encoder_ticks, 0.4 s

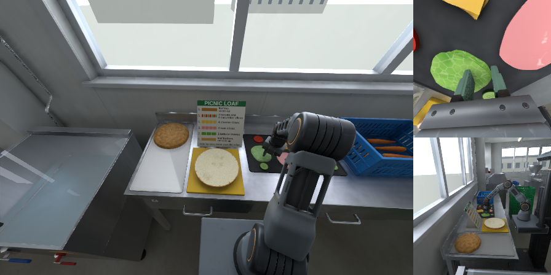R joints 20 34 101 0 45 17, 502 -159 25, 1 0 -100, -61 -79 -1, 35. Torso joints 519. Base. Camera 21 170 648, 70 3 -72, 4 -100 0
2275,2430,3197,2053,2562,2245,35,519,0,0,2048

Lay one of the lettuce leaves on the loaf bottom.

2275,2436,3197,2053,2555,2245,35,519,0,0,2048
